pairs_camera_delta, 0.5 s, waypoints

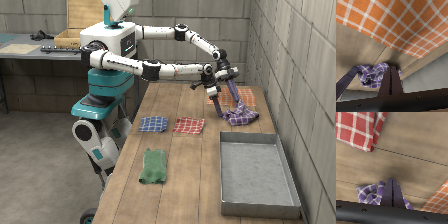R 270 12 2073, 35 86 38, 0 -41 91, 2. L 371 -69 2152, 34 93 -15, 83 -23 51, 2. Base. Camera 876, 0 -91 -41

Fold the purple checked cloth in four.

R: position x=-10 y=-17 z=-24 rotation rx=+0.1 ry=-0.1 rz=+0.1 grip=+3 | L: position x=-10 y=-20 z=-4 rotation rx=+0.0 ry=+0.1 rz=+0.0 grip=-2 | base forward=+0 left=+0 turn_left=+0.0
